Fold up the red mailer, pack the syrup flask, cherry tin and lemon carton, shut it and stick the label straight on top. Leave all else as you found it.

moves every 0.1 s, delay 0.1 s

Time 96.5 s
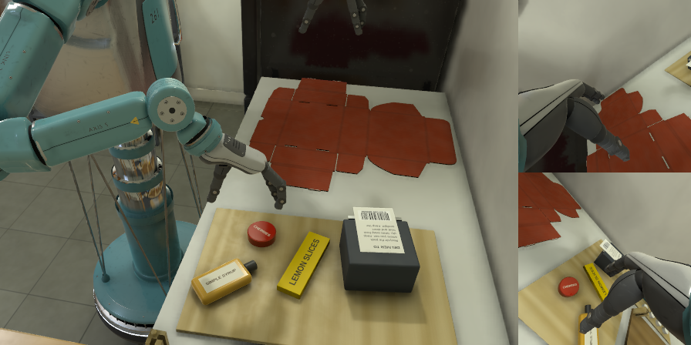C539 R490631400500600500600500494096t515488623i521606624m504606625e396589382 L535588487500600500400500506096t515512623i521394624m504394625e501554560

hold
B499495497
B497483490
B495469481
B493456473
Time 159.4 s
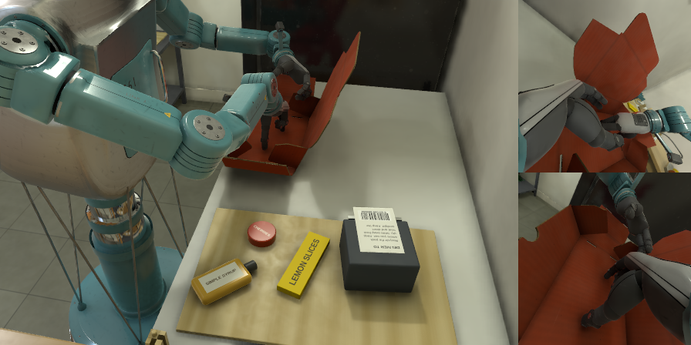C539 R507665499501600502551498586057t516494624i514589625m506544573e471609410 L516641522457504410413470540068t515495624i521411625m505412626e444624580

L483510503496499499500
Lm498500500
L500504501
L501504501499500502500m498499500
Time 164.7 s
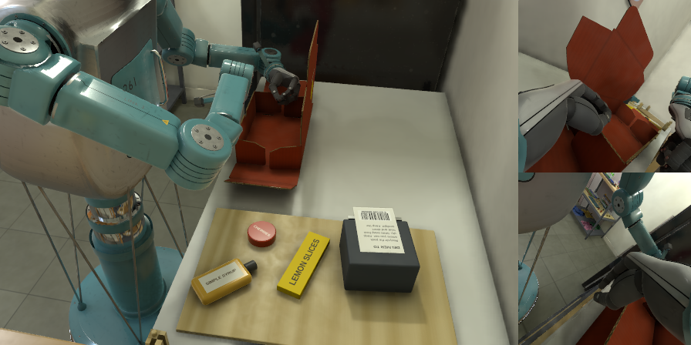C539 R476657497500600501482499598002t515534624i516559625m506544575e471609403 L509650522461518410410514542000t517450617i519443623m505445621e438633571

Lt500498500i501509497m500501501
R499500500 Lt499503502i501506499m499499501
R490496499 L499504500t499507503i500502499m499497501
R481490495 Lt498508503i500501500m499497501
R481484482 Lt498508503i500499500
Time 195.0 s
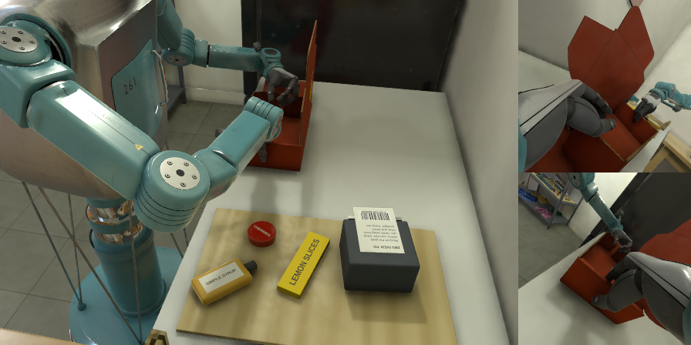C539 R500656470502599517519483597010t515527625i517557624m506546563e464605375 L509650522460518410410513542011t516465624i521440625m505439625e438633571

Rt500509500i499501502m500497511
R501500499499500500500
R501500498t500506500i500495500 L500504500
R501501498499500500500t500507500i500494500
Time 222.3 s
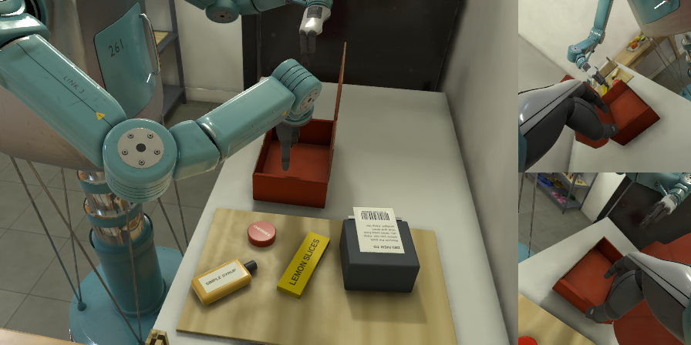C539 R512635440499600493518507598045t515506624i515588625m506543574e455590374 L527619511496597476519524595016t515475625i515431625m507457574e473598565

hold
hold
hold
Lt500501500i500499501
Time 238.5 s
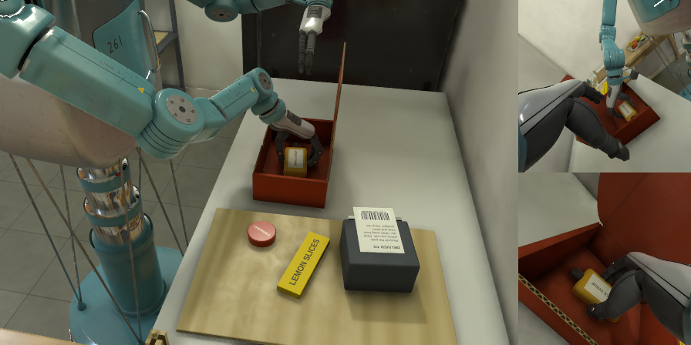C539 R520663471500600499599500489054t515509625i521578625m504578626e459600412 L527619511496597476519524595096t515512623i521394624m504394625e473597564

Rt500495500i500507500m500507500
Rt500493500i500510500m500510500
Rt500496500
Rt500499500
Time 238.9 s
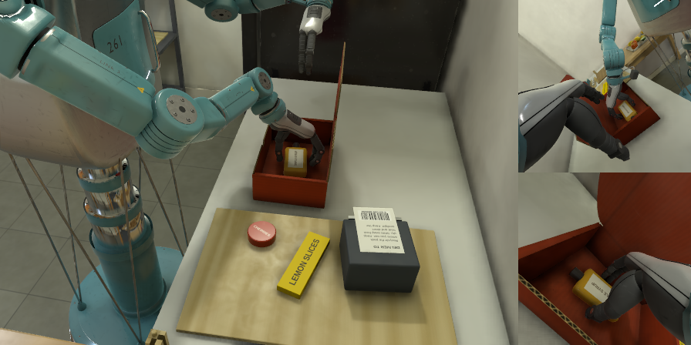C539 R520663471500600499599500489067t515504625i521586626m504587626e459600412 L527619511496597476519524595096t515512623i521394624m504394625e473597564

R499498500
R499486500t500501500
R500473500
R501463499e513483490
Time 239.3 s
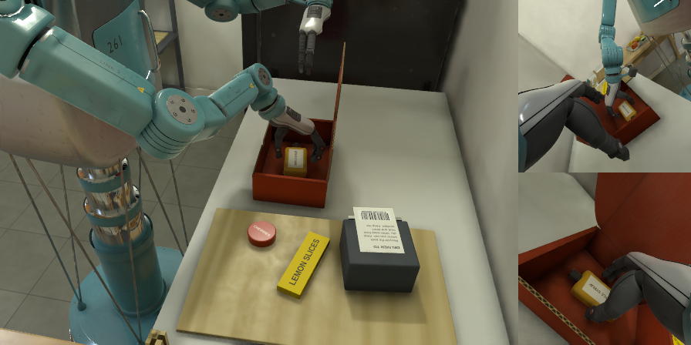C539 R520660472500600499599500489070t515504625i521589625m504589626e459599411 L527619511496597476519524595096t515512623i521394624m504394625e473597564

R500459497t500497500i500504500m500503500e516477487
R495462487t500495500i500506500m500505500e511481479
R490470475e504489469
R486483462i500502500e496497459
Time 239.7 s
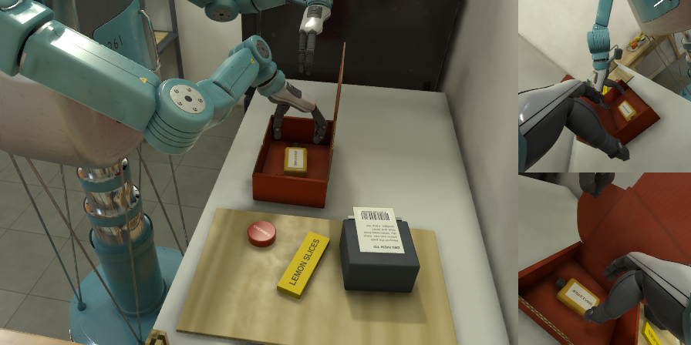C539 R519644469500600499599500489075t515502625i521592626m504592626e464592405 L527619511496597476519524595096t515512623i521394624m504394625e473597564

R484494455e489501453
R482500452500501501500e484501452
R482501451e481499453
R482500451e478497454
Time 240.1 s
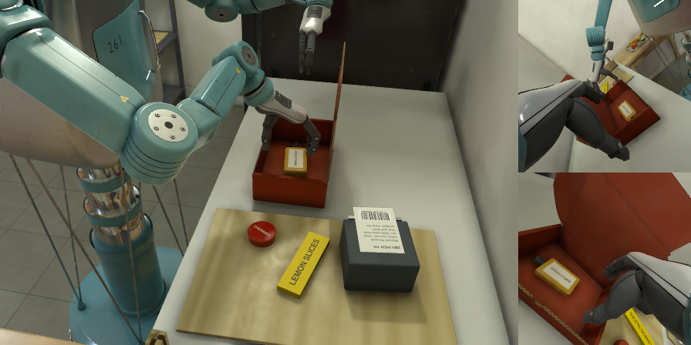C539 R511640449500600500599500489079t515500625i521594626m504594626e460591386 L527619511496597476519524595096t515512623i521394624m504394625e473597564

R482500452e475494455
R482501452e472492457
R482503452500499500500e469490458
R484508453500496500500
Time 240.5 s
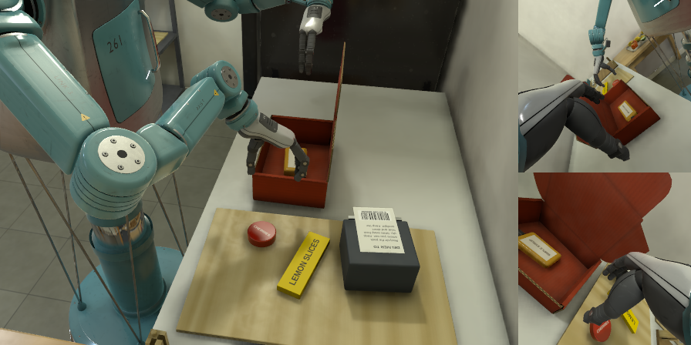C539 R504640430500600500599500489079t515500625i521594626m504594626e449589366 L527619511496597476519524595096t515512623i521394624m504394625e473597564

R486514456500492501500
R490519465499489501500
R494520477500488500500
R498513489500492500500
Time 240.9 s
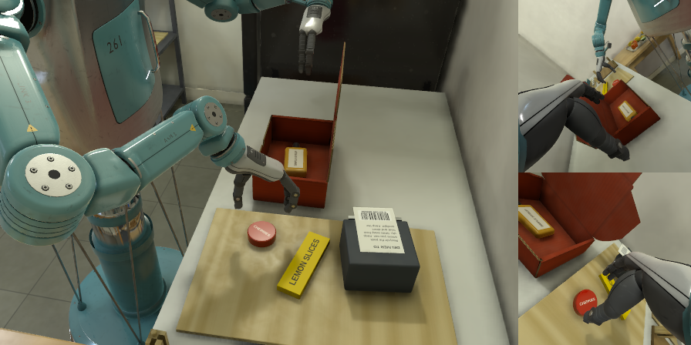C539 R498645412500600499600500499079t515500625i521594626m504594626e435585351 L527619511496597476519524595096t515512623i521394624m504394625e473597564

hold
R500501500
hold
R500500500
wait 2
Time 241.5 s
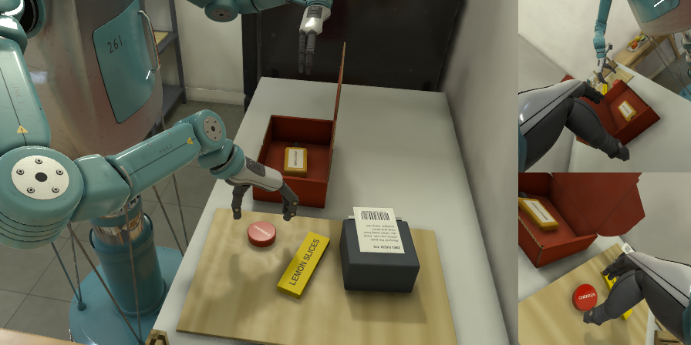C539 R498648409500600499600500506079t515500625i521594626m504594626e432584349 L527619511496597476519524595096t515512623i521394624m504394625e473597564

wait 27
R500508501
R500517501
R500522501
R500522501
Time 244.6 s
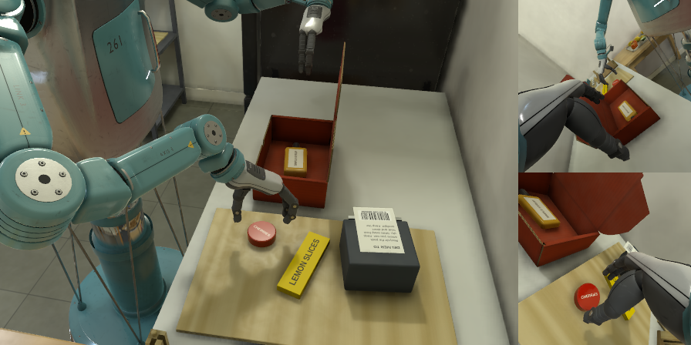C539 R498652409500600499600500506079t515500625i521594626m504594626e432586350 L527619511496597476519524595096t515512623i521394624m504394625e473597564

R499520501e501507505
R499517500
R500510500
hold
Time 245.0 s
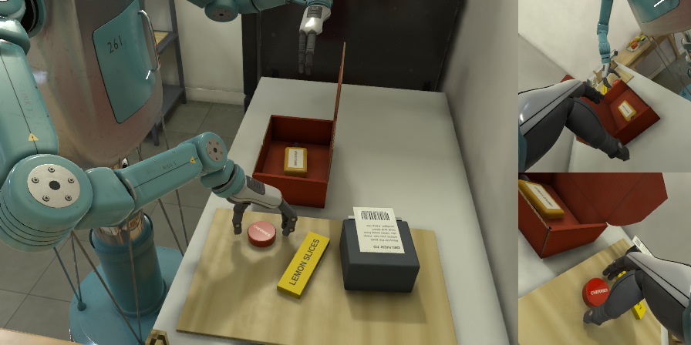C539 R497660410500600499600500506079t515500625i521594626m504594626e432589352 L527619511496597476519524595096t515512623i521394624m504394625e473597564

hold
Rt500502500i500498500m500498500
Rt500504500i500496500m500496500
Ri500496500
Rt500504500i500496500m500496500
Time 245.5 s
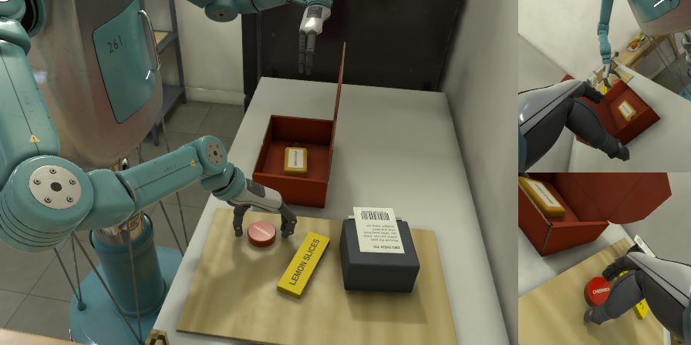C539 R497661410500600499600500506074t515502625i521591625m504591626e431590352 L527619511496597476519524595096t515512623i521394624m504394625e473597564

Rt500504500i500495500m500495500
Rt500504500m500495500
Rt500504500i500495500m500495500
Rt500504500i500495500m500495500
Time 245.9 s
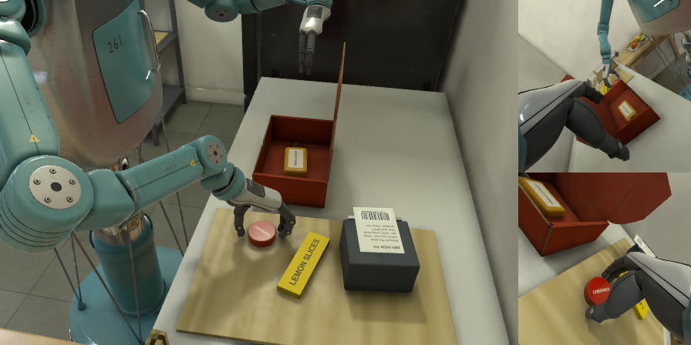C539 R497661410500600499600500506066t515506625i521587625m504587626e431590352 L527619511496597476519524595096t515512623i521394624m504394625e473597564

Rt500504500i500495500m500495500
Rt500504500i500495500m500494500
Rt500504500i500495500m500494500
Rt500504500i500495500m500494500
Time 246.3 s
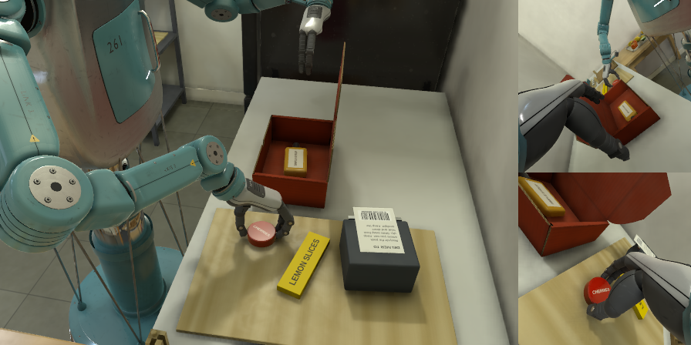C539 R497661410500600499600500506056t515510625i521581625m504581626e431590352 L527619511496597476519524595096t515512623i521394624m504394625e473597564

Rt500502500i500499500m500499499
Rt500507500i500498500m500499499
Rt500511499i500496499m500498499
Rt500511499i500494499m500497499
Rt500511499i500493499m500495499
Ri500492499m500494499
hold
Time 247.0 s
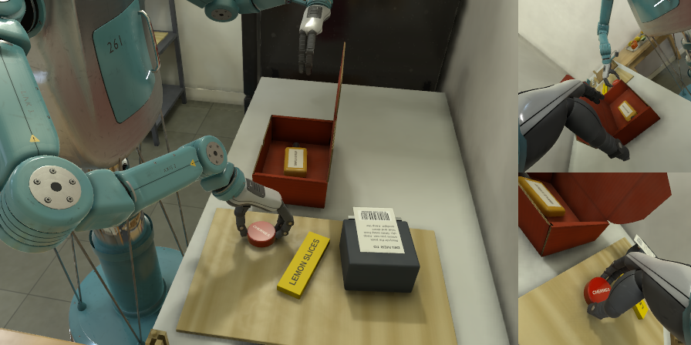C539 R497661410500600499600500506052t515512625i521579625m504579625e431590352 L527619511496597476519524595096t515512623i521394624m504394625e473597564

hold
R500487500
R500472500
R501462501500501500500
R501459505500503500500
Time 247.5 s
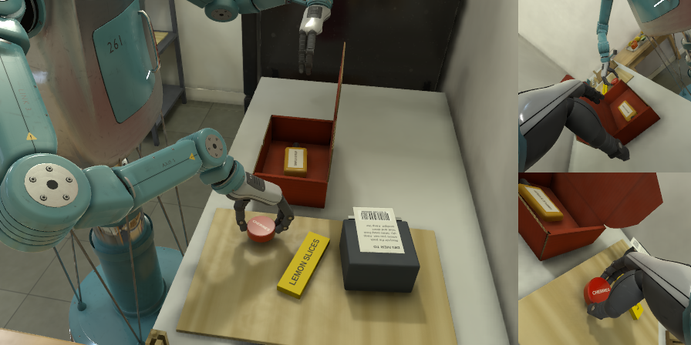C539 R497656410500600500600500506052t515512625i521578625m504578625e431587351 L527619511496597476519524595096t515512623i521394624m504394625e473597564

R504464515500508500500e517493506
R509473527500511500500e529502519
R514485536500508500500e534508528
R517494540500502500500e532509532
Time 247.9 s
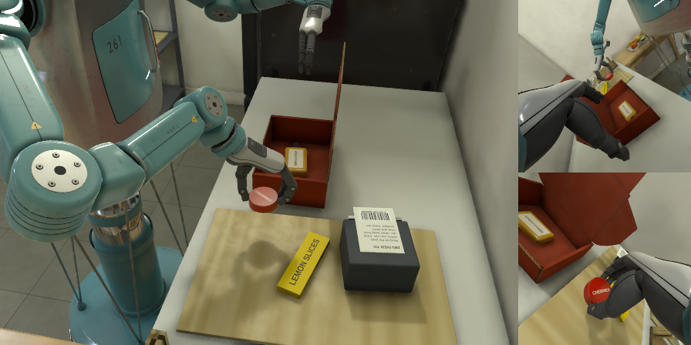C539 R499641416500600500600500496052t515512625i521578625m504578625e438585353 L527619511496597476519524595096t515512623i521394624m504394625e473597564

R519498540500497500500
R519499539500495500500 L500500500
R519500539500494500500
R519501538500494500500
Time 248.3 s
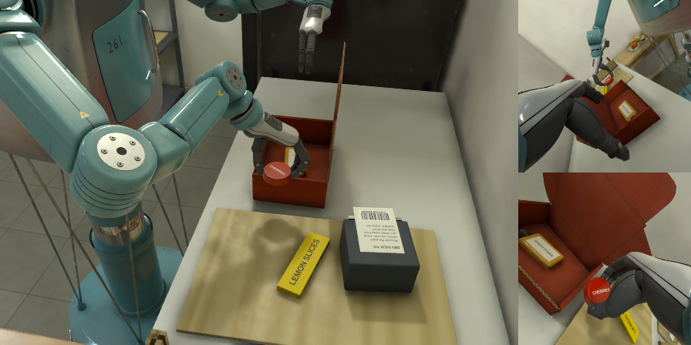C539 R506639431500600500600500496052t515512625i521578625m504578625e451588367 L527619511496597476519524595096t515512623i521394624m504394625e473597564

R517507533500495499500t501512499i499494500e517502528
R513514527500496499500
R508522517500497500500
R504526508
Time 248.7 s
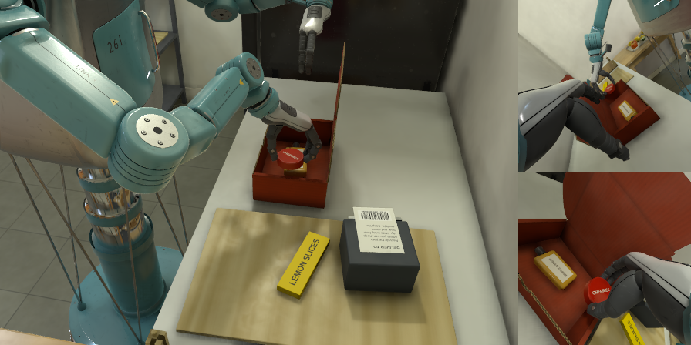C539 R514642447500600499600500505052t515512625i521579626m504578625e458590380 L527619511496597476519524595096t515512623i521394624m504394625e473597564

R501528502
R500528500
R499526500
R499523500
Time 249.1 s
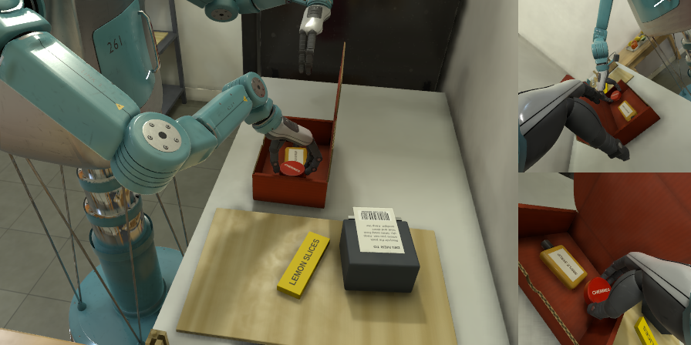C539 R515654449499600499600501506052t515512625i521579626m504578625e457595384 L527619511496597476519524595096t515512623i521394624m504394625e473597564

R500516500e498504503
R500509500
R501505500
R500505500
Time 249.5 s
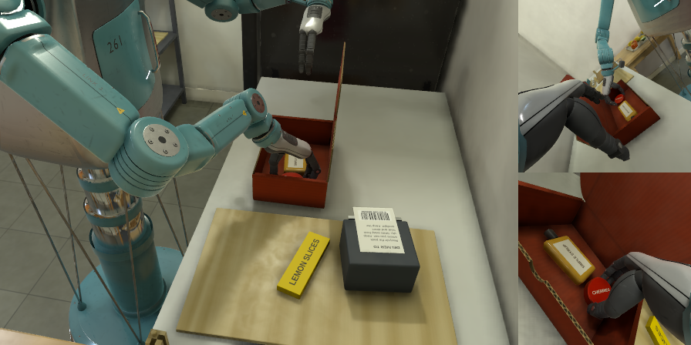C539 R515661449500600499600500506052t515512625i521579626m504578625e456597385 L527619511496597476519524595096t515512623i521394624m504394625e473597564

R500503500
R500501500
hold
hold
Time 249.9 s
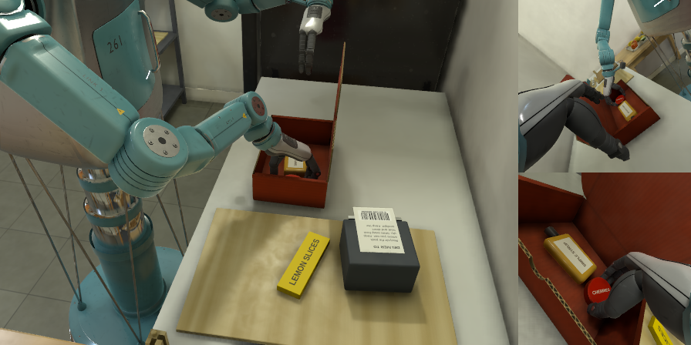C539 R515663449500600499600500506052t515512625i521579626m504578625e455598386 L527619511496597476519524595096t515512623i521394624m504394625e473597564

Rt500509499i500495499m500497499
Rt500503500i500498500m500499500
Rt500499500i500501500m500501500
Rt500499500i500501500m500501500
Rt500498500i500502500m500502500
Rt500498500i500503500m500503500
Rt500495500i500507500m500507500
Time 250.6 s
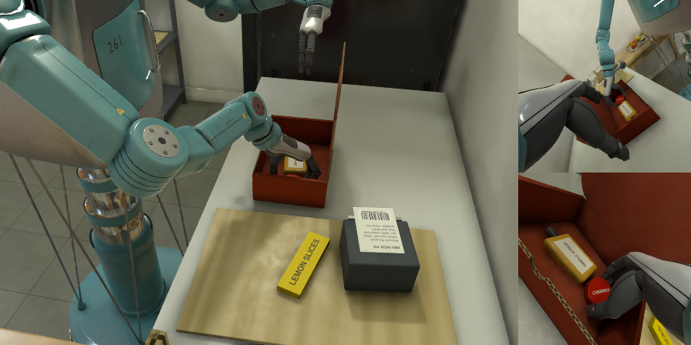C539 R515663449500600499600500506055t515510625i521580626m504580626e455598386 L527619511496597476519524595096t515512623i521394624m504394625e473597564

Rt500493500i500509500m500510500
Rt500495500
hold
R500498500
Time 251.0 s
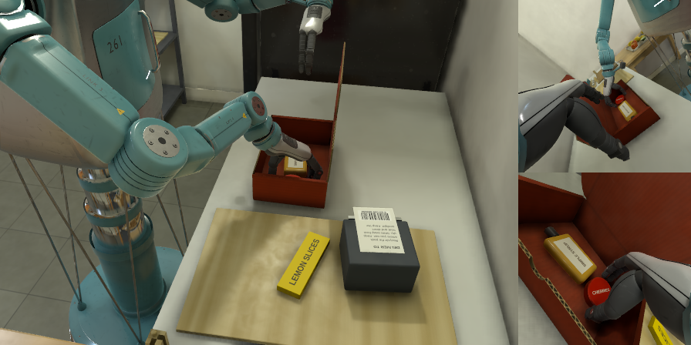C539 R515663449500600499600500506071t515504625i521589626m504589626e455598386 L527619511496597476519524595096t515512623i521394624m504394625e473597564

R500487500
R500474500
R500464499
R499461498500500500500t500502500i500498500m500497500e507483490
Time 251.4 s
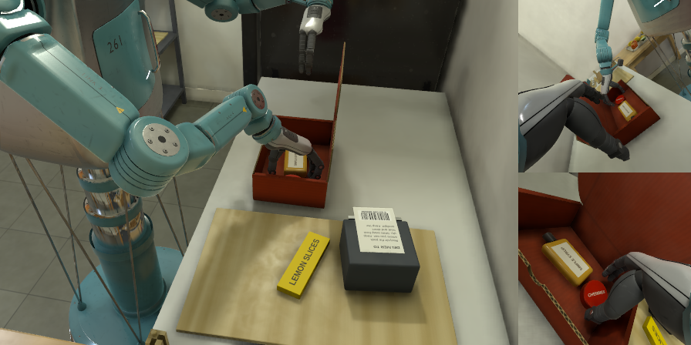C539 R515659449500600499600500506072t515503625i521590626m504591626e456596384 L527619511496597476519524595096t515512623i521394624m504394625e473597564

R496462489500503500500i500499500m500499500e504483484
R491468477500507500500t500506500i500497500m500498500e498487478
R487481465500510500500t500499500i500501500e489493473
R484493457500513500500t500503500i500498500m500498500e482497470
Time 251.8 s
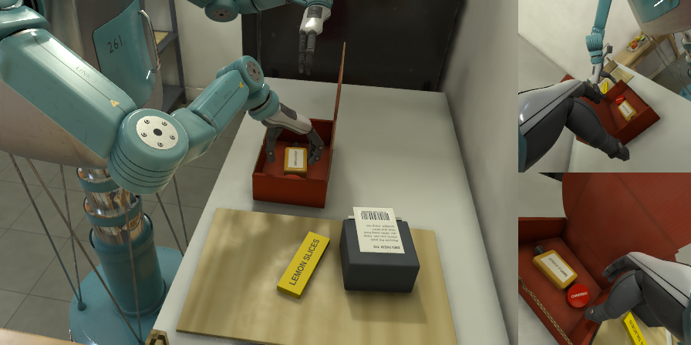C539 R513641444500600500600500501069t515505625i521589626m504589626e457590377 L527620511495597476519524595096t515512623i521394624m504394625e473597564

R482500454500514501500t500501500e478499469
R484501453500514501500t500503500e477498470
R490503452500514500500t500507500i500496500m500498500e477496473
R496506451499513500500t500499500i501500500m500499500
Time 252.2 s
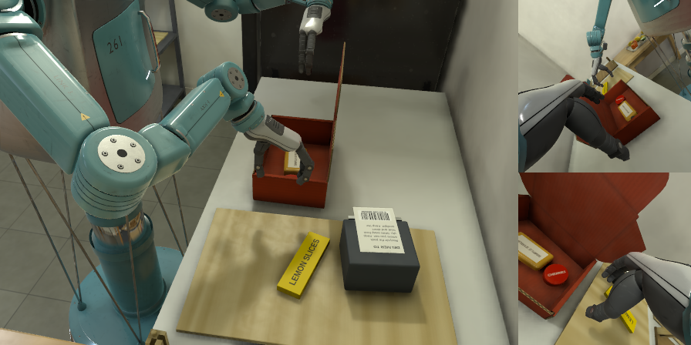C539 R506640425500600500598500481065t515507625i521587626m504587626e448589364 L527619511495597476519524595096t515512623i521394624m504394625e473597564

R506509452499512500500t500498500i500501500
R515512454500511500500
R520513456500510500500
R521512458500509500500
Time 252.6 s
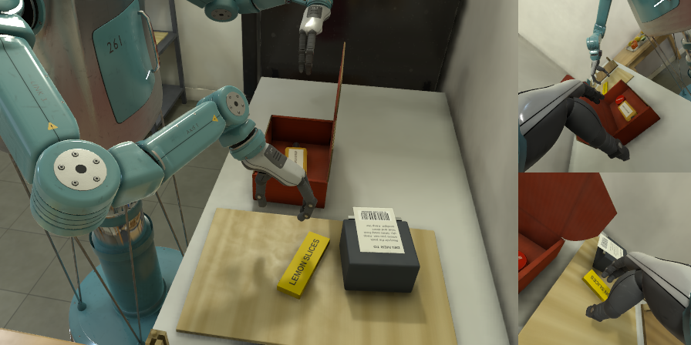C539 R508643405500600500593500464064t515508625i521587626m504586626e440587356 L527619511496597476519524595096t515512623i521394624m504394625e473597564

R518511464500508500500e499495496
R514509472500506500500
R508505484
hold
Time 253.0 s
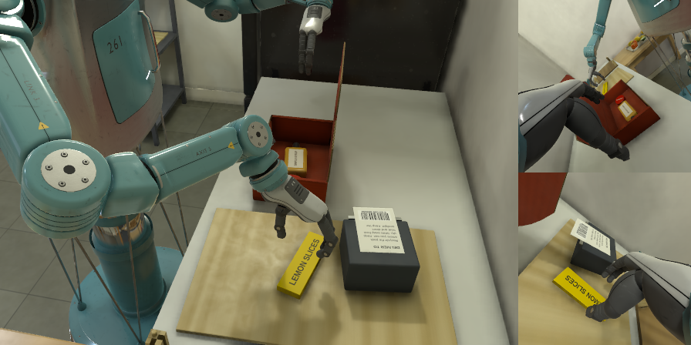C539 R516648389500600500588500453064t515507625i521587626m504586626e439585354 L527619511496597476519524595096t515512623i521394624m504394625e473597564

hold
hold
hold
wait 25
R502507506
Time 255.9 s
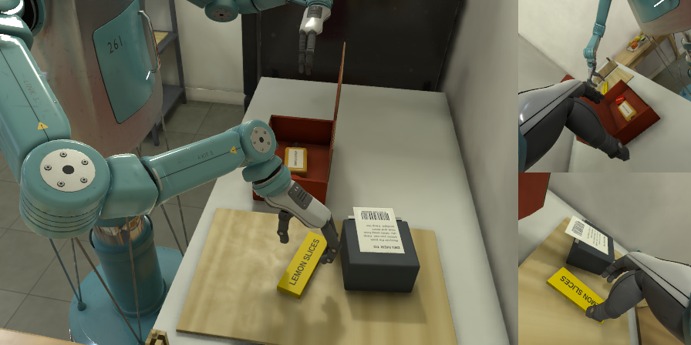C539 R516649388500600500588500453064t515507625i521587626m504586626e438585354 L527619511496597476519524595096t515512623i521394624m504394625e473597564

R504515511
R503521509
R501522503
R500522500
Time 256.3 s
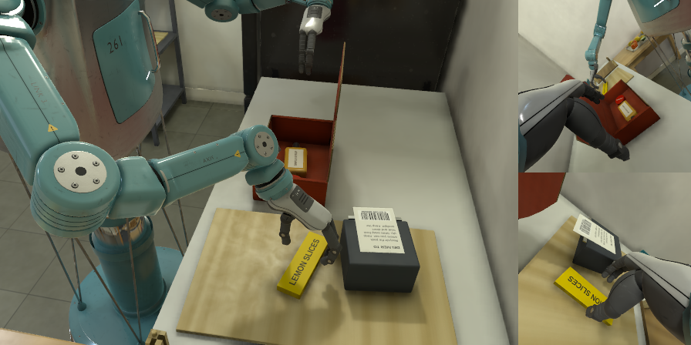C539 R518654391500600500588500453064t515507625i521587626m504586626e440588357 L527619511496597476519524595096t515512623i521394624m504394625e473597564

R500518500
R500511501
hold
hold
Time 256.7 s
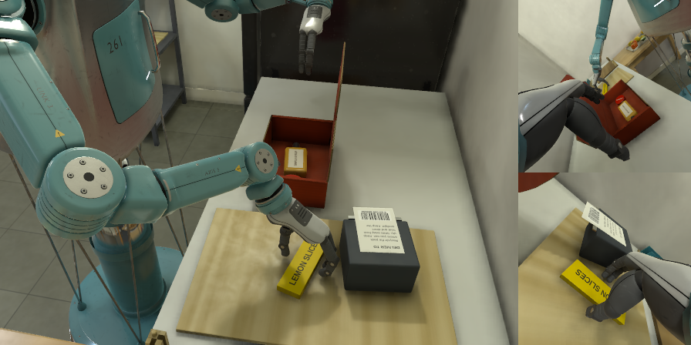C539 R518661391500600500588500453064t515507625i521587626m504586626e440592359 L527619511496597476519524595096t515512623i521394624m504394625e473597564

Rt500502500i500498500m500497500
Rt500504500i500496500m500495500
Rm500495500
Rt500504500i500496500m500495500
Rt500504500i500495500m500495500
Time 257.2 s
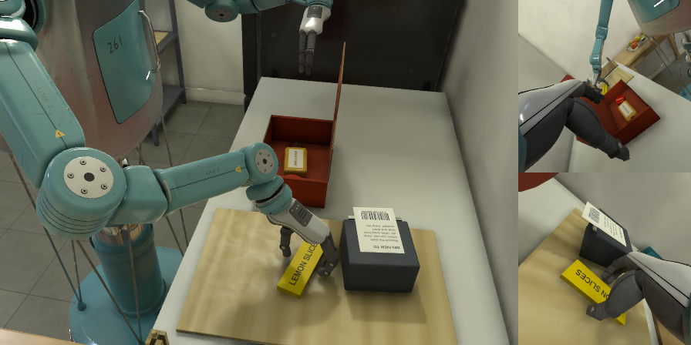C539 R518661391500600500588500453059t515510625i521584626m504583626e440592359 L527619511496597476519524595096t515512623i521394624m504394625e473597564

Rt500504500m500495500
Rt500504500i500495500m500494500
Rt500504500i500495500m500494500
Rt500504500i500494500m500494500
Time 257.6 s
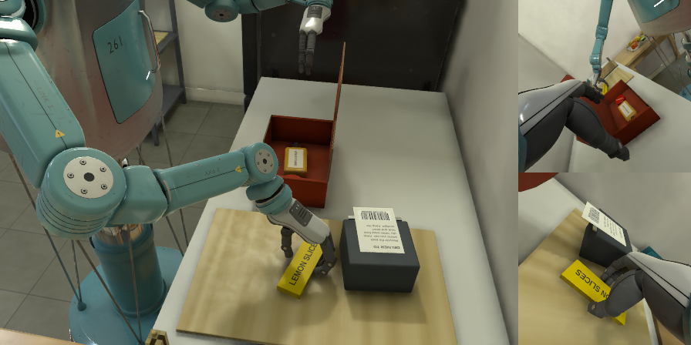C539 R518661391500600500588500453048t516514625i521579626m504576626e440592359 L527619511496597476519524595096t515512623i521394624m504394625e473597564

Rt500504500i500494500m500497500
Rt500499500i500494500m500500499
Rt500502499i500499499m500498499
Rt500506499i500497499m500496499
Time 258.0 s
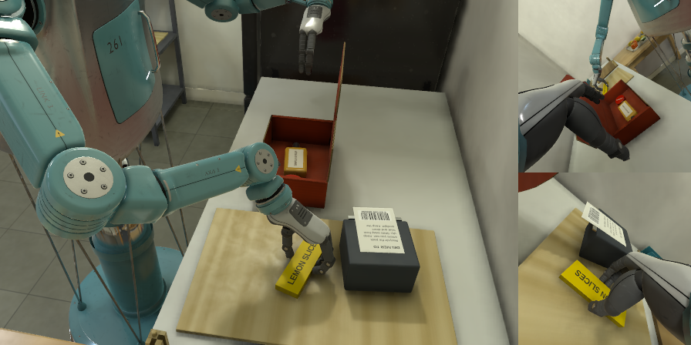C539 R518661391500600500588500453042t516515625i521573626m504573626e440592359 L527619511496597476519524595096t515512623i521394624m504394625e473597564

Rt500510499i500497499
Rt500508499
hold
hold
R500485500
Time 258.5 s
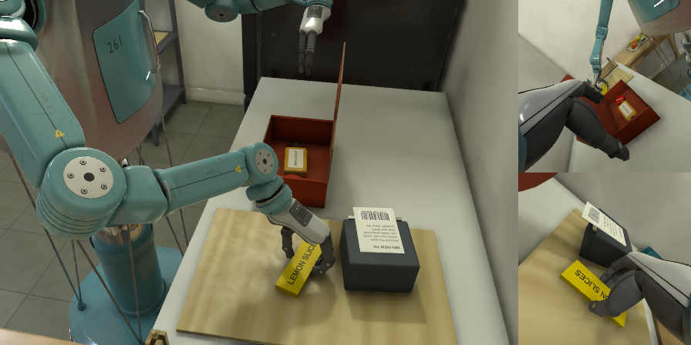C539 R518661391500600500588500453041t516516624i521572625m504572626e440592359 L527619511496597476519524595096t515512623i521394624m504394625e473597564

R499470501
R497460504500499500500e502482490
R493459511500498500500e503482491
R486467524500494500500
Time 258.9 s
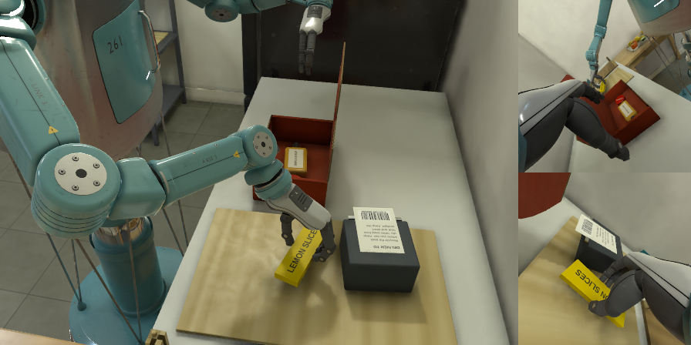C539 R517651392500600500588500453041t516516624i521572625m504572626e440588356 L527619511496597476519524595096t515512623i521394624m504394625e473597564

R478479537500491501500
R477488544500490501500
R480494548500490500500
R488497549500491500500e517508520
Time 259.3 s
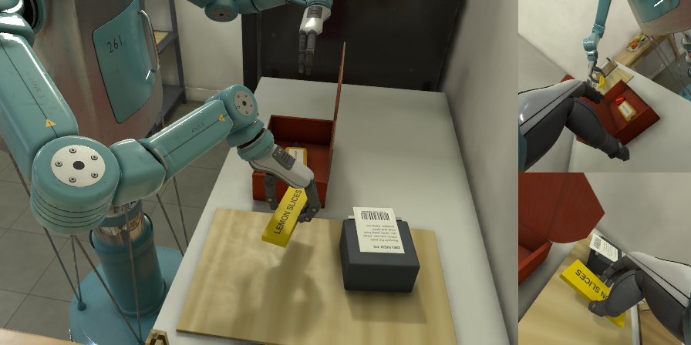C539 R509640406500600500593500463041t516516624i521572625m504572626e441586356 L527619511495597476519524595096t515512623i521394624m504394625e473597564

R495498549500492500500e522507526
R503499548500494500500e524507530
R508499546500495500500
R512499544500495501500
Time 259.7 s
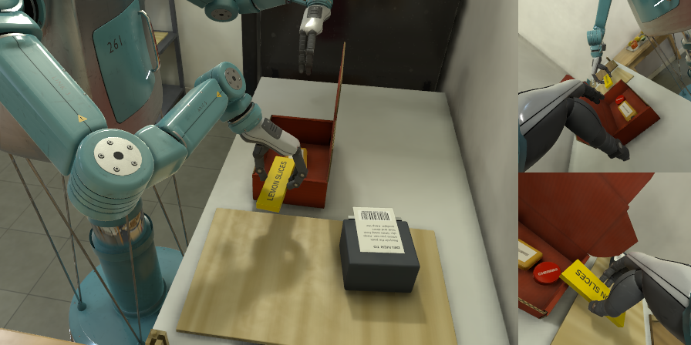C539 R507639427500600499597500475041t516516624i521572625m504572626e450589367 L527619511496597476519524595096t515512623i521394624m504394625e473597564

R513500544500495500500
R513500544500496500500
R513500543500496500500e517499537
R514500543501496500500e516496537
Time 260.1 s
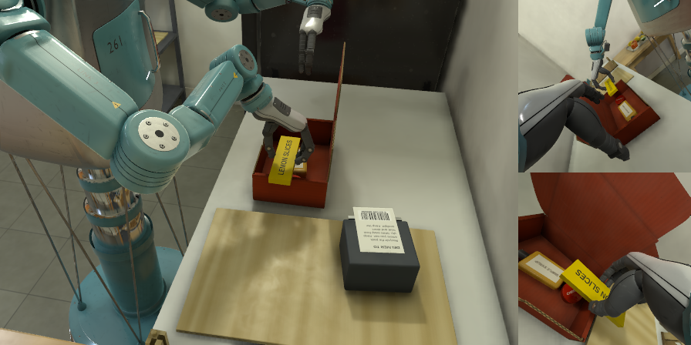C539 R512639446500600499598500481041t516516624i521572625m504572626e459592383 L527619511496597476519524595096t515512623i521394624m504394625e473597564

R514501543501496499500e513497538
R512507539500496499500
R510514532500497500500
R506522519501498500500
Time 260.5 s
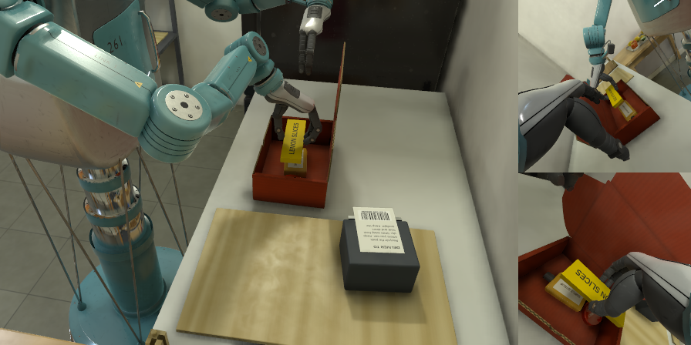C539 R518641464500600499599500487041t516516624i521572625m504572626e464591399 L527619511496597476519524595096t515512623i521394624m504394625e473597564

R502527508
R500528502
R500525501
R500517500
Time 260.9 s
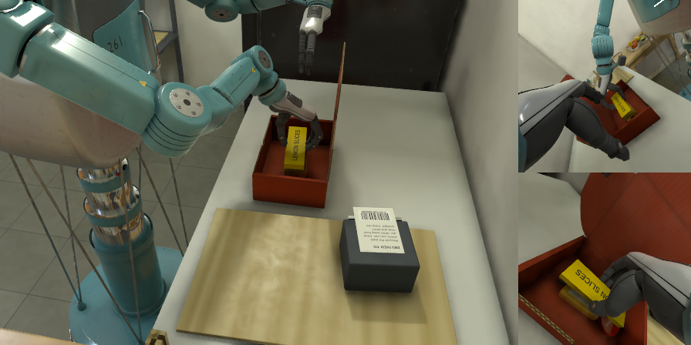C539 R519651469499600500599500489041t516516624i521572625m504572626e463595406 L527619511496597476519524595096t515512623i521394624m504394625e473597564

R500509500m501496499
R500505499
R500505500
hold
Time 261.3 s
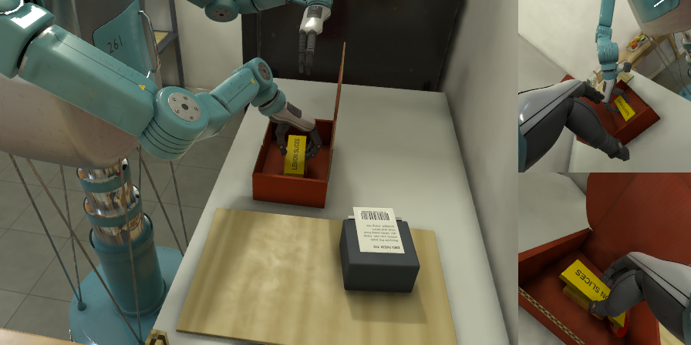C539 R519656469500600500599500489041t516516624i521572625m504572626e461597407 L527619511496597476519524595096t515512623i521394624m504394625e473597564

hold
R500500500
hold
hold
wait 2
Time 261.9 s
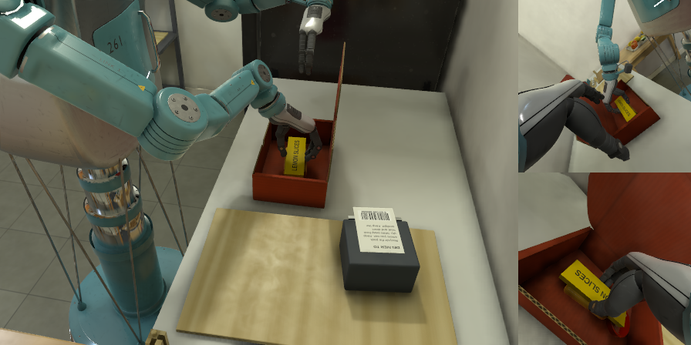C539 R519657469500600500599500489041t516516624i521572625m505572626e461597407 L527619511496597476519524595096t515512623i521394624m504394625e473597564

hold
Rt500505500i500497500m500497499
Rt500502500i500499500m500499500
Rt500499500i500501500m500501500
Rt500499500i500502500m500502500
Rt500498500i500502500m500502500
Rt500498500i500503500m500503500
Rt500495500i500507500m500507500
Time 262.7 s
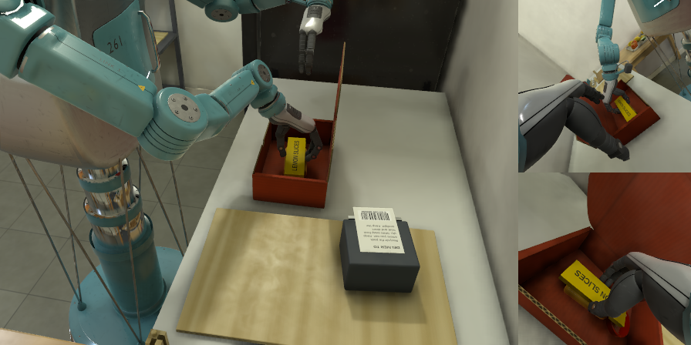C539 R519657469500600500599500489044t516515624i521574625m504574626e461597407 L527619511496597476519524595096t515512623i521394624m504394625e473597564

Ri500508500m500508500
Rt500498500
hold
R500498500e503496499
